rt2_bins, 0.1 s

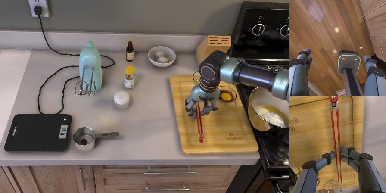R 368 -601 44, 4 -10 -99, 90 44 -1, 9, tips 0 -13 144, 12 13 145, -12 14 145. L 545 237 114, 0 0 -100, 0 -100 0, 126, tips 0 75 145, 12 -74 147, -12 -74 147. Camera 262 102 832, 28 -62 -73, -88 -47 6

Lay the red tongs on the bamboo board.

0 128 128 127 128 128 128 255 128 128 128 128 128 128 128 128 128 128 128 128 128 128 128 0 128 128 128 128 128 128 128 128 128
